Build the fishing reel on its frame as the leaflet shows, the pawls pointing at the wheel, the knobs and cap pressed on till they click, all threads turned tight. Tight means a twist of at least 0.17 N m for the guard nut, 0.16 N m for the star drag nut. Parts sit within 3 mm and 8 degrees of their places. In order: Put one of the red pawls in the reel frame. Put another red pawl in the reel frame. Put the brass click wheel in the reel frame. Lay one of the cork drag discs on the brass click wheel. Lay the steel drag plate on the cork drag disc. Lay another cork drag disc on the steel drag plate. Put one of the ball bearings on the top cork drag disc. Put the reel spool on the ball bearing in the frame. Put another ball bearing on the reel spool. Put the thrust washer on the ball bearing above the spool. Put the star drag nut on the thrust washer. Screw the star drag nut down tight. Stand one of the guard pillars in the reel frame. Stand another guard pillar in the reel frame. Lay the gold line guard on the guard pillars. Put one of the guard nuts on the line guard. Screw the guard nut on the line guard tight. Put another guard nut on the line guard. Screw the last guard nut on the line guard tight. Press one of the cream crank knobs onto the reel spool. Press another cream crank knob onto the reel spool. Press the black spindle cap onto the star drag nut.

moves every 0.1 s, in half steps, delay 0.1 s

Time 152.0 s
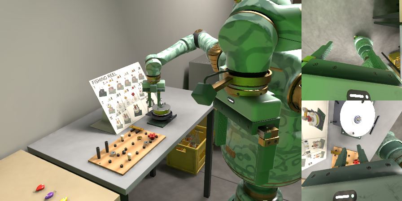C522 R497635559501600500600499493032e560556592 L532567343501600500472500596110e604510340

R451548411
R451548411499502502500
R453546412
R455542416
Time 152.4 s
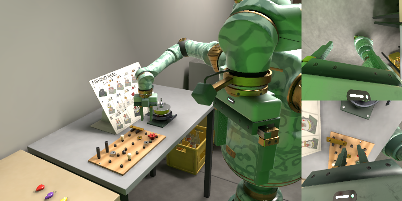C522 R487646540500600500600500492032e540565587 L532567343501600500472500596110e604510340

R461538427500500500500e428532456
R473530448
R484520472
R495512490
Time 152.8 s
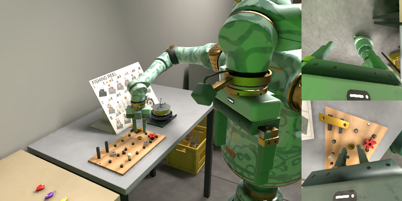C522 R480653527501600500600499492032e525572578 L532567343501600500472500596110e604509340

hold
hold
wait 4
R502498501
hold
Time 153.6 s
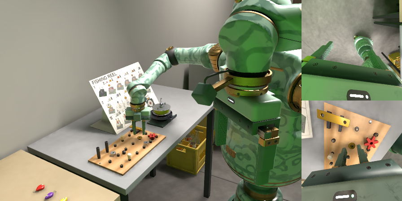C522 R479654526500600500600500492032e524573577 L532567343501600500472500596110e604510340

hold
hold
R500512500498500499500
R502526501
R502528501
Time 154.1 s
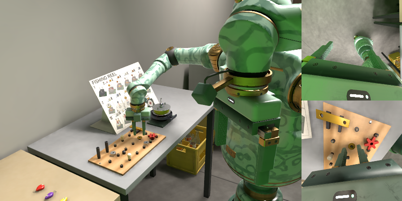C522 R479656526501600499600499492032e524574577 L532567343501600500472500596110e604509340

R500518500
R500510500
hold
hold
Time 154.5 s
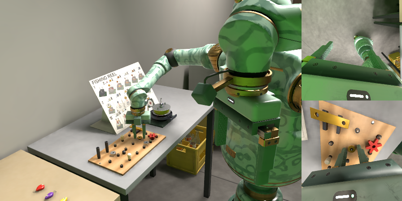C522 R479659526501600499600499492032e523575576 L532567343501600500472500596110e604510340

R500498500500500500485
hold
hold
hold
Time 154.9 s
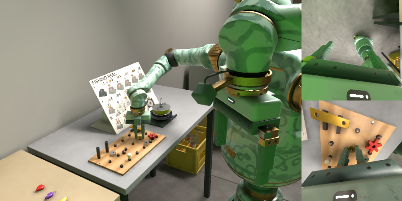C522 R479659526501600499600499492022e523575576 L532567343501600500472500596110e604510340

hold
R502500501500500500493
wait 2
R500486500
R502474504
R515462526
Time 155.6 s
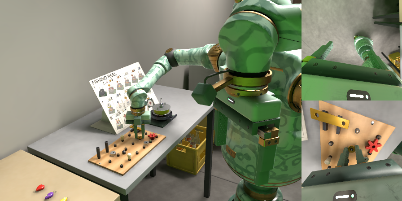C522 R479659526501600499600499492021e523575577 L532567343501600500472500596110e604510340

R531454552
R541448574
R547446585
R549446589
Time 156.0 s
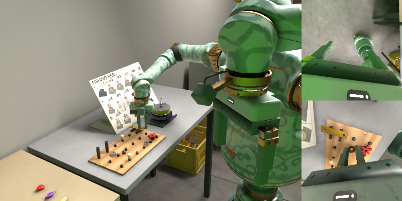C522 R484649536501600499600499492021e533569584 L532567343501600500472500596110e604510340

R549446589
R549446589500498500500
R550446587e597466517
R549446589e593472510
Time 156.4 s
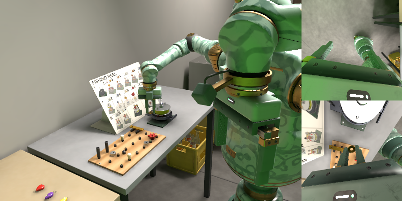C522 R495638555500600499600500493021e553559591 L532567343501600500472500596110e604510340

R548448586
R545454584503500499500
R541466574
R526492546
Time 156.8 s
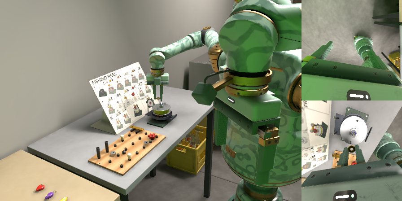C522 R504627573500600499600500494021e572552592 L532566343501600500472500596110e604510340

R508516517
R501518503
hold
hold
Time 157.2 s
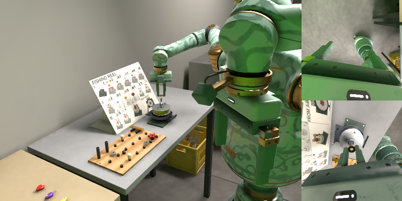C522 R508628579501600500600499494021e576551591 L532567343501600500472500596110e604510340

hold
hold
hold
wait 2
R498506499
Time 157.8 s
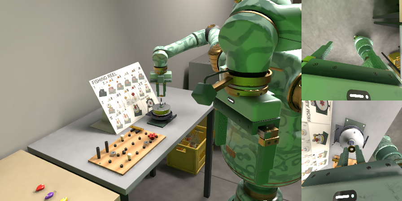C522 R508628579500600500600500493021e576551591 L532567343501600500472500596110e604510340

R498514499497498501500
R500516500
R500512500
R500510500
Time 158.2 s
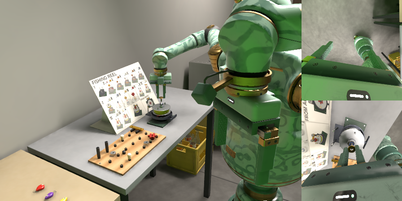C522 R508630579500600499600500494021e575551592 L532567343501600500472500596110e604510340

R500508500
hold
hold
hold
R500510500
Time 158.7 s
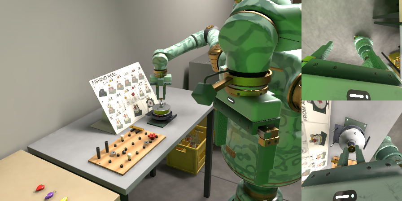C522 R507632579500600499600500494021e575552592 L532567343501600500472500596110e604510340

R500522500
R500530500
R502530501e496514502
R502522501
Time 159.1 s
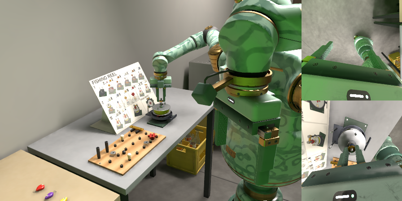C522 R507636579500600499600500494021e573553592 L532567343501600500472500596110e604510340

R501514498
hold
hold
hold
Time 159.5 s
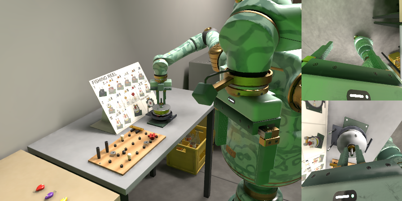C522 R508639579500600499600500494021e573554592 L532567343501600500472500596110e604509340

R500504500500500500510
R500504500500500500507
hold
hold
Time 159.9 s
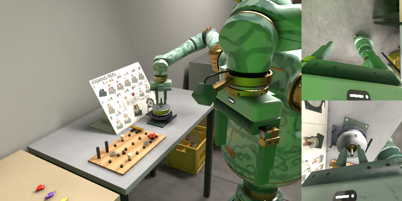C522 R507639579500600499600500494028e573554592 L532567343501600500472500596110e604510340

hold
hold
R500482500
R499462497500502500500
R497442482500506500500
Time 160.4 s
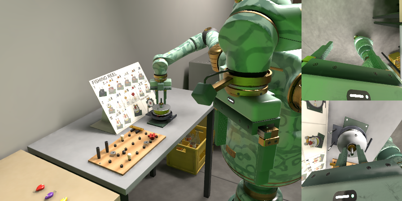C522 R507637579500600499600500494028e573554592 L532567343501600500472500596110e604509340

R492438463500510500518
R485474437500516500500
R478518416501522498500
R478542406499526497500
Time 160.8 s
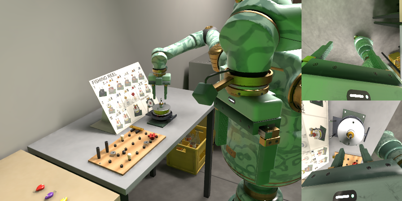C522 R505629569500600499599500485046e573553592 L533567343501600500472500596110e604509340

R477548404498526499500
R478546406500526500500
R478546406500526500500
R478546406500526500500
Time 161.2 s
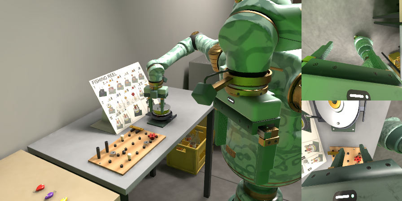C522 R500639549501600500594499466046e556559591 L532567343501600500472500596110e604509340

R478546409498526499500
R480542415498524499500
R482536426499522502500
R489528449499516502500
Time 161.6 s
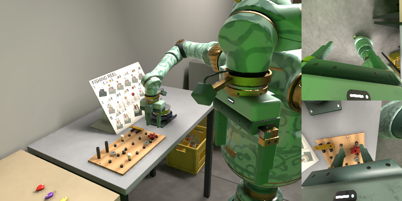C522 R496649530502600500587498450046e538567586 L532567343501600500472500596110e604509340

R495520474
R497510489500502500500
hold
hold
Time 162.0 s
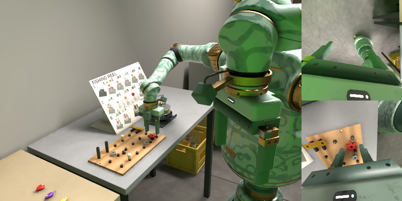C522 R494652525501600500584499445046e531571582 L532567343501600500472500596110e604509340

hold
hold
R500508500
R500518500
R500524500
